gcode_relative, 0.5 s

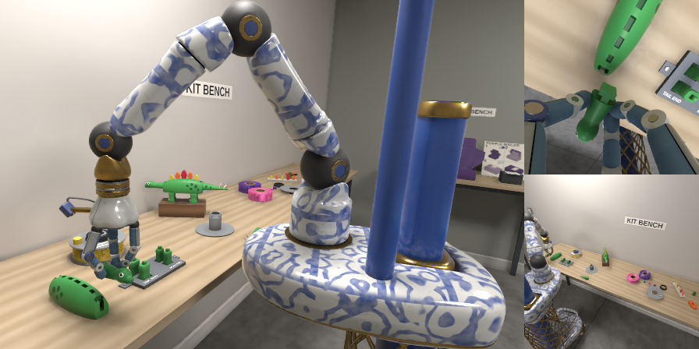R 451 216 105, -1 1 -100, -29 -96 -1, 11, tips 0 -32 146, 3 3 145, -4 2 145. Base. Camera 56 758 434, 19 -96 -20, -98 -21 6

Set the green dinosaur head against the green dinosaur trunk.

G91 G1 X2.7 Y8.2 Z-32.8 A0.0 B0.2 C-1.2 S33.0
